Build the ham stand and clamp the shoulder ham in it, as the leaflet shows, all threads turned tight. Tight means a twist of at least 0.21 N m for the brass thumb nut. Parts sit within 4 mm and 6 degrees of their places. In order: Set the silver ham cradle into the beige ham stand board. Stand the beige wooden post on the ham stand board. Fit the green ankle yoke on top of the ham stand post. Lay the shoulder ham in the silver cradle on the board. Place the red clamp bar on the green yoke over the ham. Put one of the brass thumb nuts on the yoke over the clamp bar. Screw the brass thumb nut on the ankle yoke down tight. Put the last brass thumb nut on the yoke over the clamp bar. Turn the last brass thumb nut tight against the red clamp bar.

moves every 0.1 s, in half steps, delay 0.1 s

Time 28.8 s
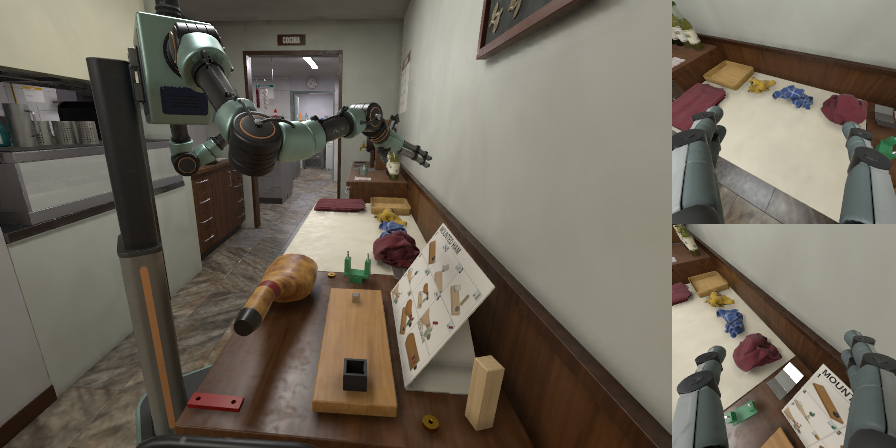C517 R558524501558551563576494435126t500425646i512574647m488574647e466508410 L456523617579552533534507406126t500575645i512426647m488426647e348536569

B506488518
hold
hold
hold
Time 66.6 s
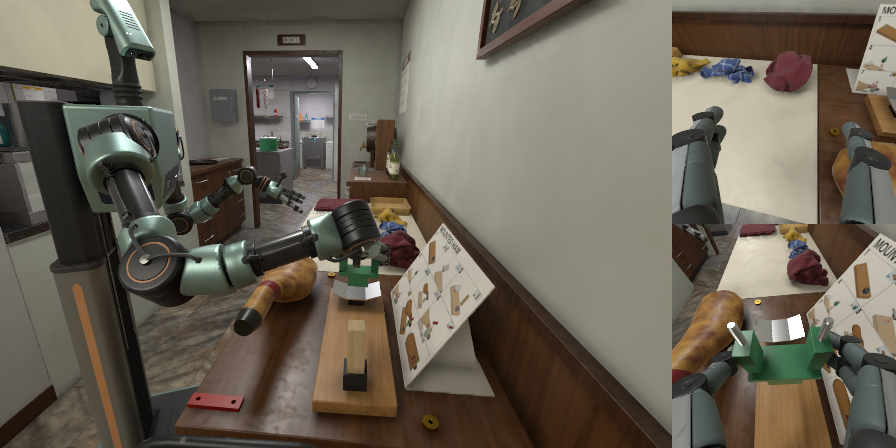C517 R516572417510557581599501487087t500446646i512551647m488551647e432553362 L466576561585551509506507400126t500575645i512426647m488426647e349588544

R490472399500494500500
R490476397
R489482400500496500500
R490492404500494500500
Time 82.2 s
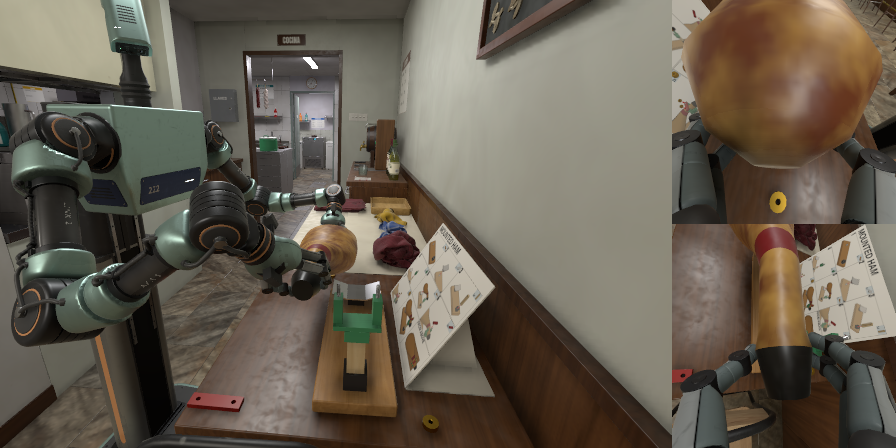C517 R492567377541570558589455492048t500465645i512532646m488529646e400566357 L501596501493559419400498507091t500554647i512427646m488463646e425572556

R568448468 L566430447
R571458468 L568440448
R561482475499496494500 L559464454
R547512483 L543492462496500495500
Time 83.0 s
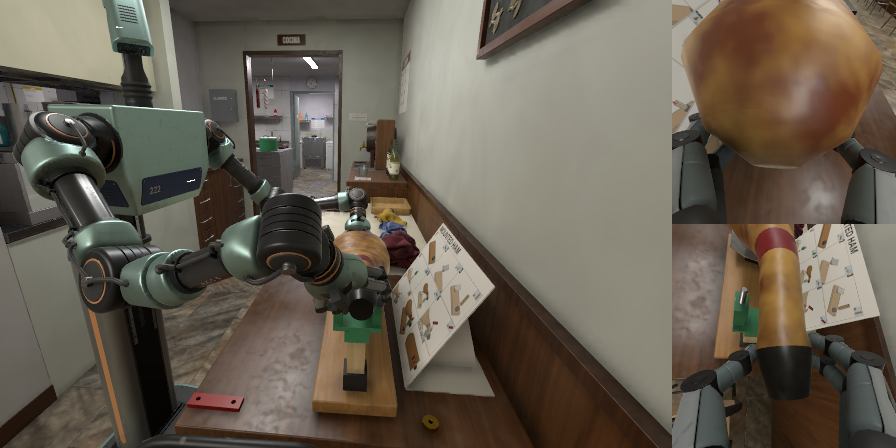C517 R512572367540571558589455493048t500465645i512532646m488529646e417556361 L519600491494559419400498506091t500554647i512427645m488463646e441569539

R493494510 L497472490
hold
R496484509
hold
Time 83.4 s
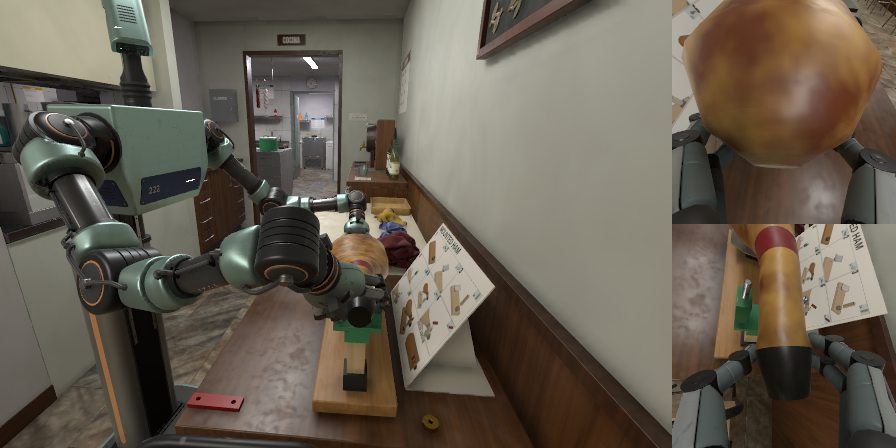C517 R512573367541570558589454493048t500465645i512532646m488529646e416557362 L519602491494559419400498506091t500554647i512427645m488463646e441569539

hold
R492486511 L499470492494502495500
R491494516498498493500 L498486493493502492500
R491504519 L498498493493502492500
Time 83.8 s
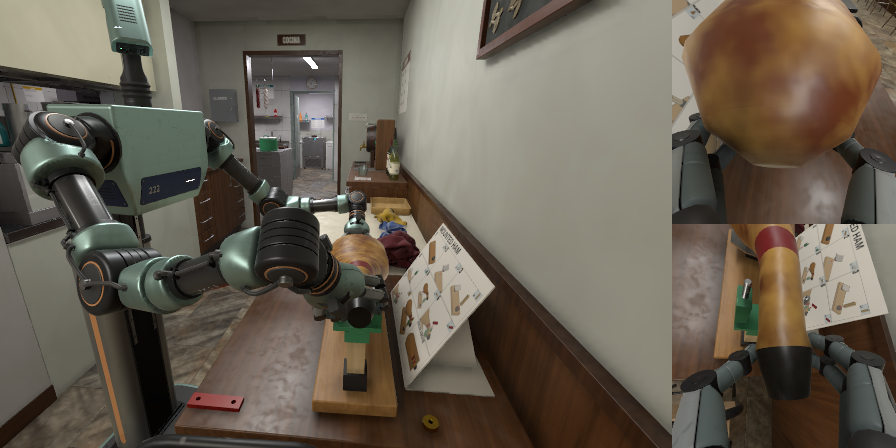C517 R512575367541571558588454494048t500465645i512532646m488529646e415558362 L519604491495558419400499506091t500554647i512427645m488463646e440569539

R494510515498496493500 L499500492
R495514511 L500498490
R493518510 L499498487
R493512510501498496500 L498494489
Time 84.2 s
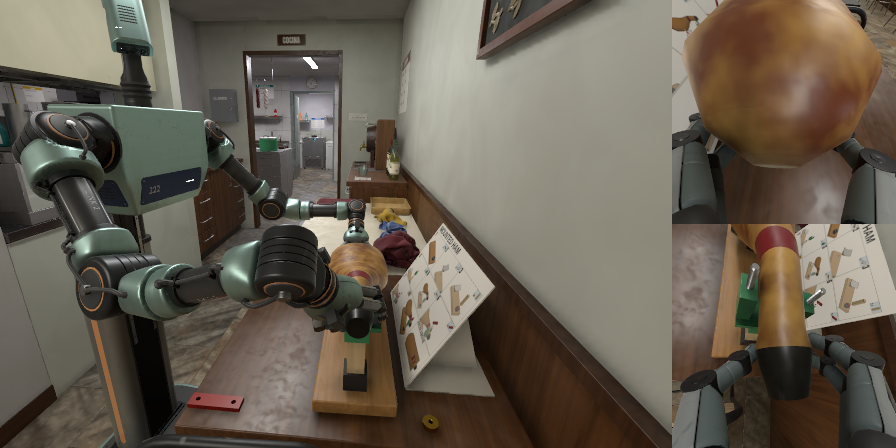C517 R511582368542571557588453495048t500465645i512532646m488529646e414561363 L519612492495557418400500506091t500554647i512427645m488463646e440570538

R496504509 L500484490
R495500506 L500480493
R494500501 L501484498
R494496498 L501484498
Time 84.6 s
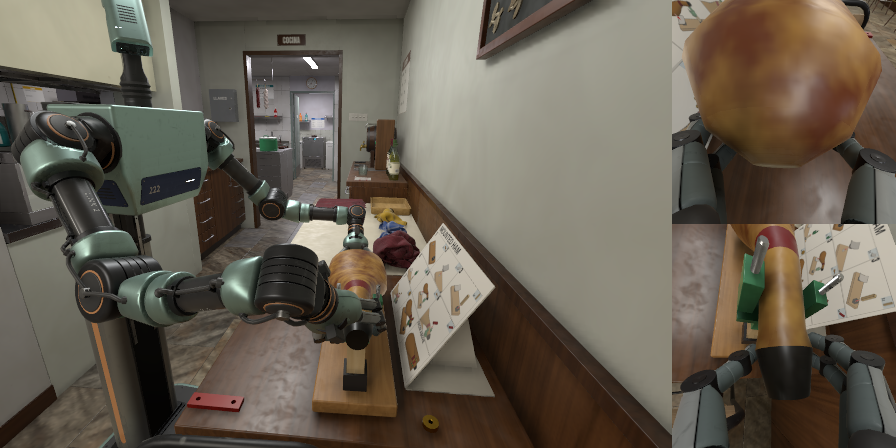C517 R511585368542570558588452494048t500466645i512532646m488529646e413561363 L519616492496557418400501506089t500553647i512428646m488465646e441569537

Rt500532489i500474493m500477493 Lt500470497i500529506
Rt500516496i500487497m500489497 L500492490t500488500i500512504m500504500
Rt500499500i500499500m500500501 Lt500503500i500498500m500496501
R496496499t500498500i500501500m500501500 Lt500506500i500496499m500493501
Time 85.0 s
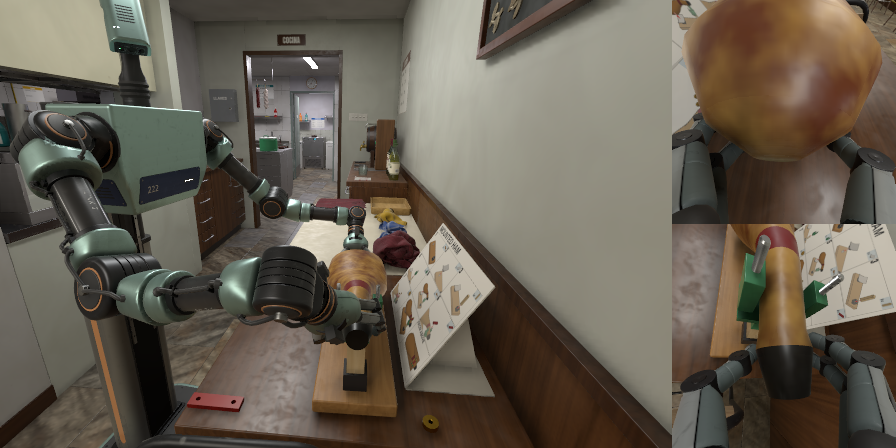C517 R511585368542570558587452495050t500465645i512533646m488530647e414561364 L519617493496556418400501506082t500549647i512429647m488470646e442568537

Rt500497500i500502500m500502500 Lt500508500i500495499m500492500
Rt500497500i500503500m500503499 Lt500506500i500496499m500493500
Rt500492500i500508500m500512499 Lt500510500i500492497m500484500
Rt500490500i500512500m500518499 L499492494t500520498i500484490m500464499
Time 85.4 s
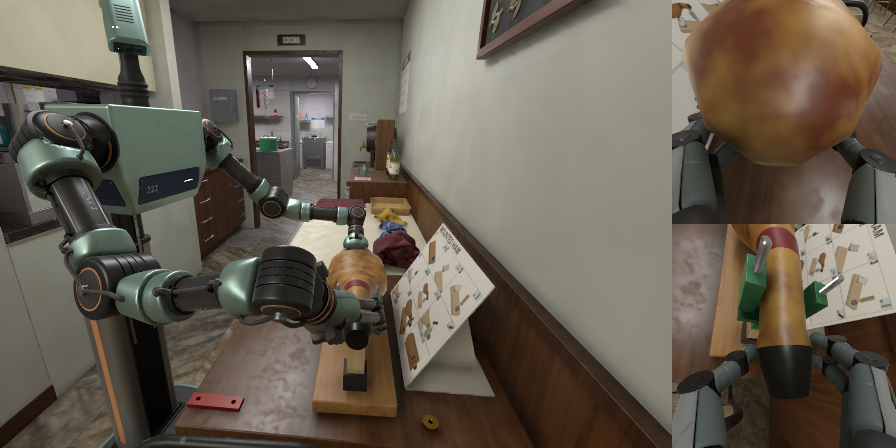C517 R511585368542570558587451495058t500460645i512537647m488534647e414561364 L519616492496556417400501506100t500558647i512422645m488460647e443568536

Rt500493500i500509500m500514500 Lt500522496i500478484m500452493
Rm500506500 Lt500513498i500485489m500464493
Rt500499500 Lt500507498i500497496m500488497
Lt500501500i500505504m500504502
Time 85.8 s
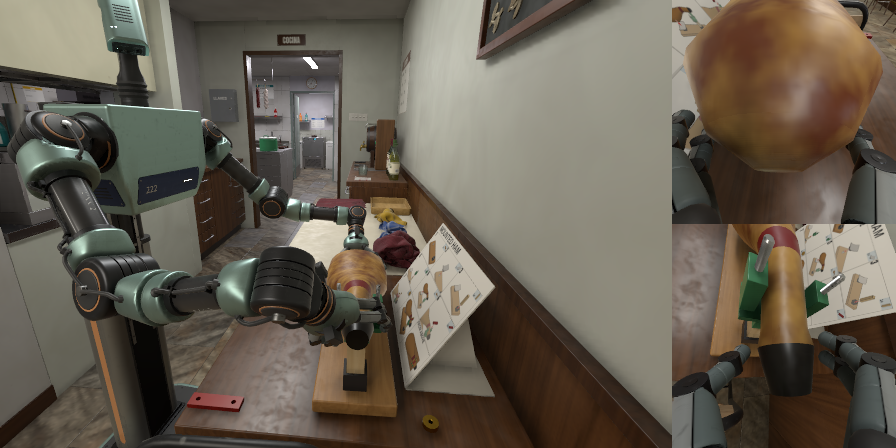C517 R511585368542570558587451495075t500454645i512546647m488547646e414561364 L519615491496556417400502506126t500578644i512406633m488416642e443568536

Li500507505
Li500507505
Li500508505m500502501
Li500508505
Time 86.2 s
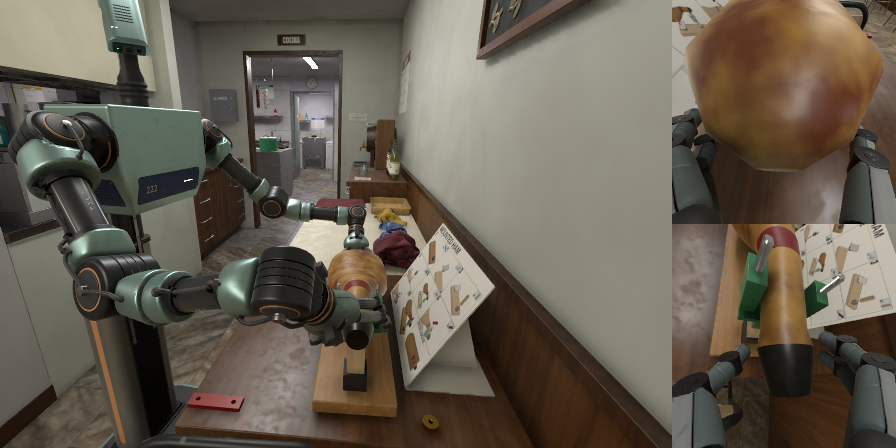C517 R511585368542570558587451495076t500453645i512546647m488546646e414561364 L519615491496556417400502506126t500578644i512413639m488422645e443568536

Li500508505
Li500508505
hold
hold
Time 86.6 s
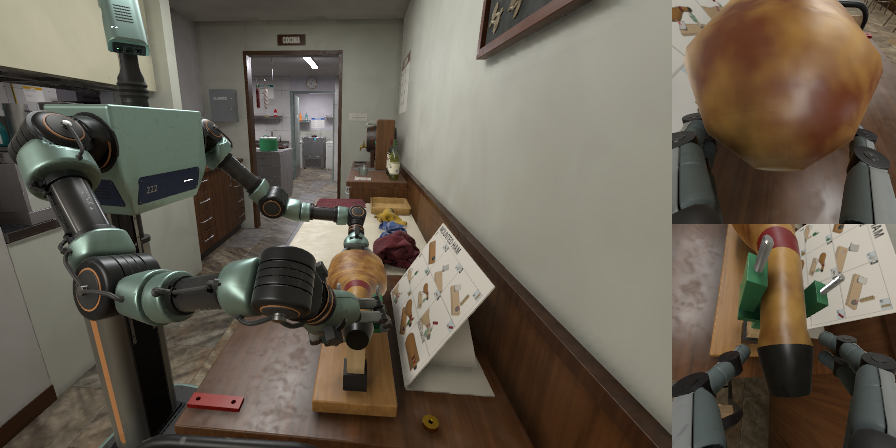C517 R511585368542570558587451495076t500453645i512546647m488546646e414561364 L519615491496556417400502506126t500578644i512421644m488423645e443568536

Li500503502
Li500503502
Li500504502
hold
hold
Li500504502
Li500505502
R497496500
hold
Li500505502
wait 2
R488482489t500497500i500503500m500503500 L496482522t500504497i500500499m500496497
R478466476 L498464543498498499500t500512492i500491493m500488492
R474460471t500497500i500503500m500502500 L498448553500492497500i500487491
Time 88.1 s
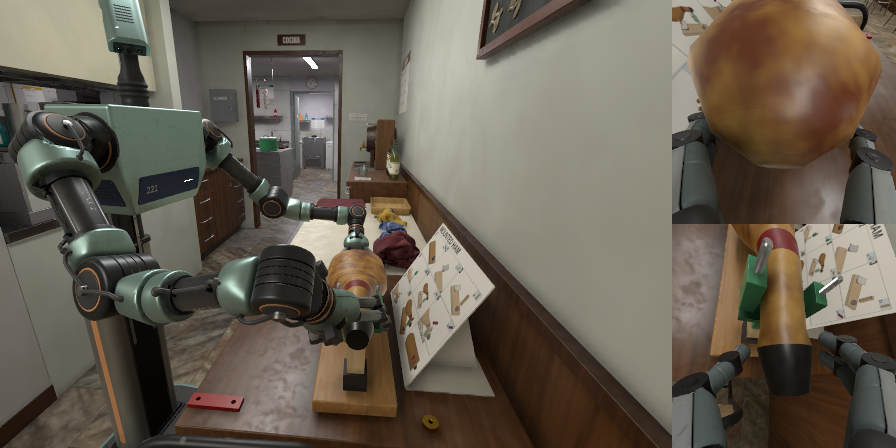C517 R510583366542570557587451495078t500452645i512547647m488547646e412560361 L519613494496556417400501506126t500579643i512424645m488422644e442567539

R474464474m500501500 L496442549500484497500
R485476484 L494438532500472497500i500494496
L490436517498464499500
L484438508498460499500
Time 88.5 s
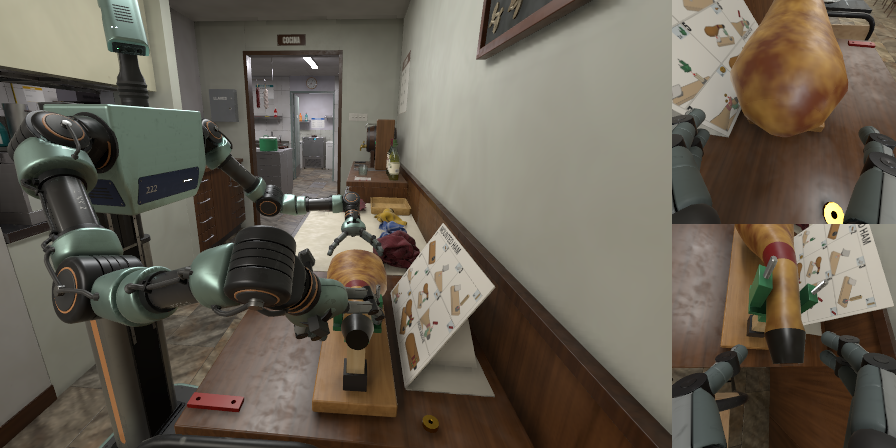C517 R506577361543570558587451495081t500450645i512549647m488549646e411559358 L519601503510556418401503490126t500590636i512412637m488411637e431571552

L480442497498454496500
L473448486498450496500
L467452474498446496500
L464456464496444495500
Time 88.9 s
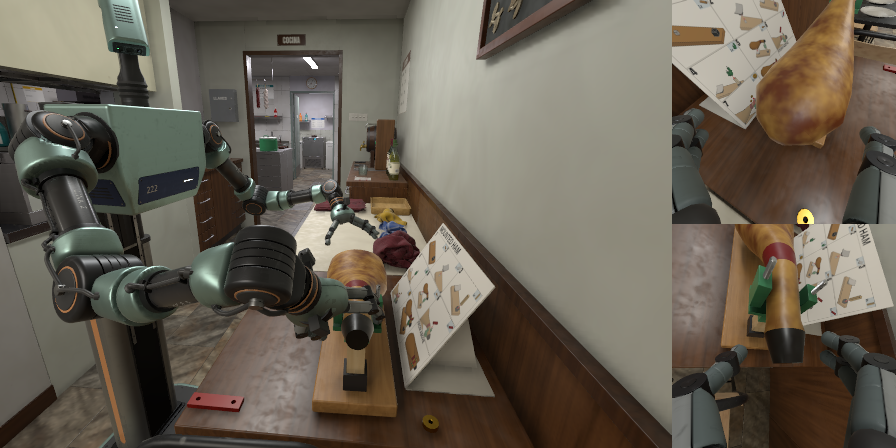C517 R506577362542570558587451495081t500450645i512549647m488549646e411559358 L515590502540556427411505455126t500590636i512411637m488411637e413572564

L466462462495448496500
L467464461495448496500
L472466467498452496500
L474466474500454497500
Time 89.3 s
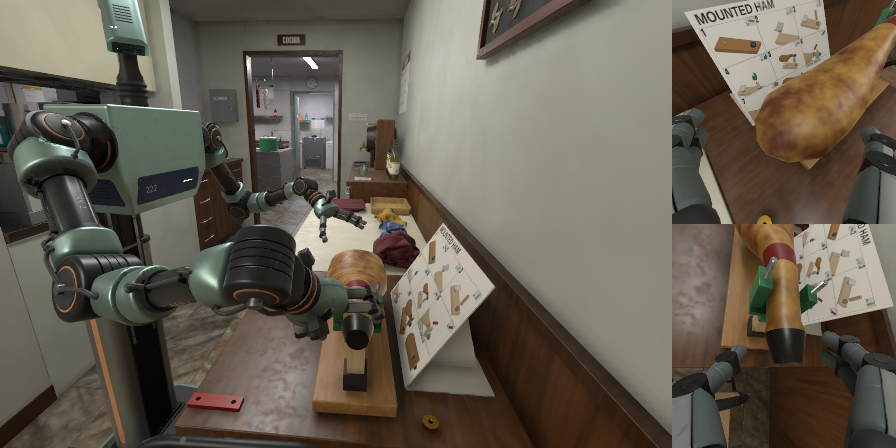C517 R506577362542570558587451495081t500450645i512549647m488549646e411559358 L509582494567552447435506424126t500590636i512411637m488411637e401581554

L480470483500464497500
L489480492498476499500
L494488498500488500500
hold
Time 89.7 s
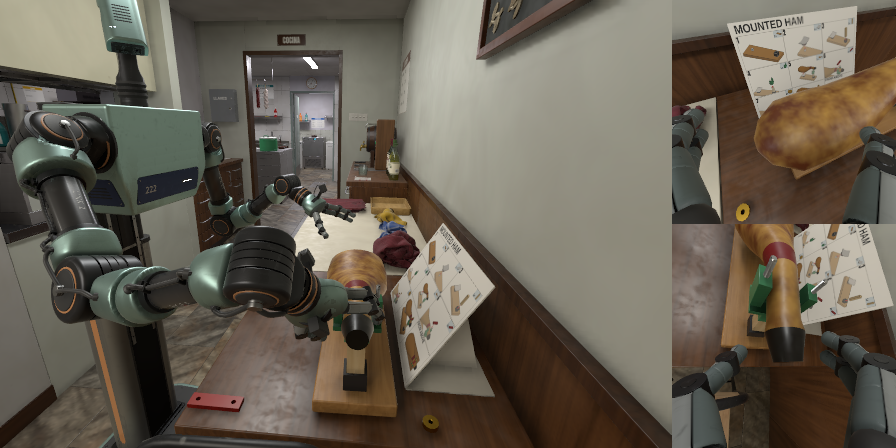C517 R506577361542570558587451495081t500450645i512549647m488549646e411559358 L505576491578551464455506411126t500590636i512411637m488411637e396588535

hold
hold
hold
R497492500 L497494500
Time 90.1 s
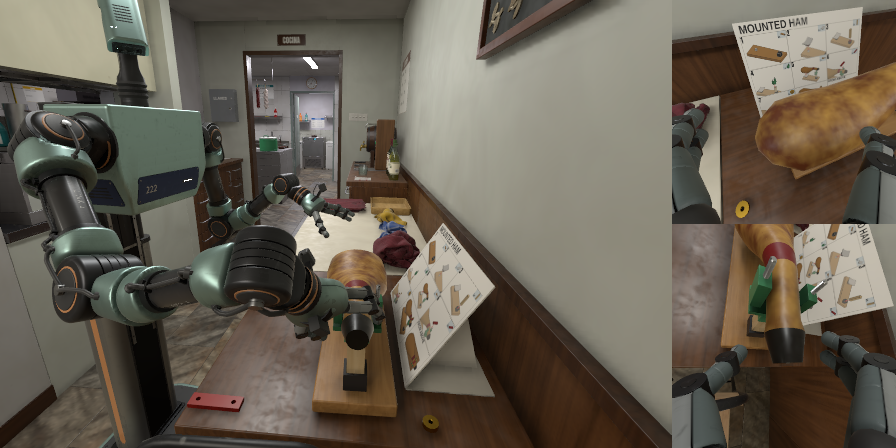C517 R506577361542570558587451495081t500450645i512549647m488549646e411559358 L505576491578551464455507411126t500590636i512411637m488411637e396588535

R497480500e503482502 L499482502e501484496
R499466502e503466502 L499468502e500468497
R499456502e503458502 L498458503e502460497
R496448502e504456501 L496448502e507460498
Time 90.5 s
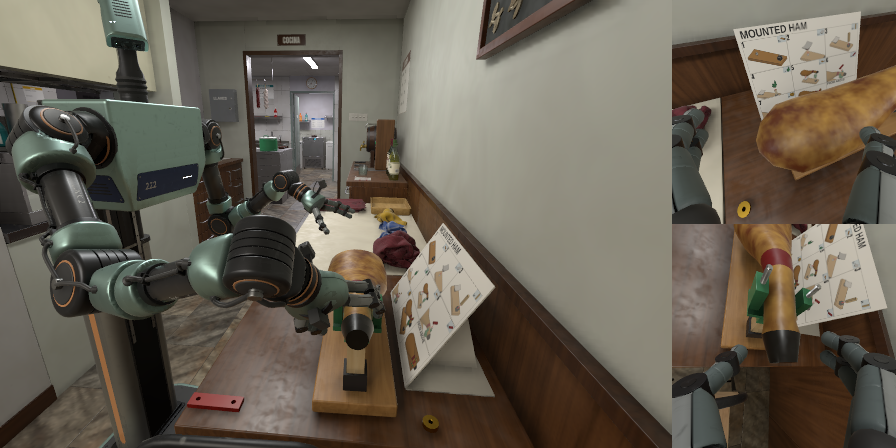C517 R506572361542570558587451495081t500450645i512549647m488549646e411553358 L505571491578551465455507411126t500590636i512411637m488411637e396583535

R497448500e504456501 L499448502e507460498
R499454502e504456501 L499456502e504460498
R499460502e503460502 L499460502e501460498
R499460502e503458502 L499460502e500460497
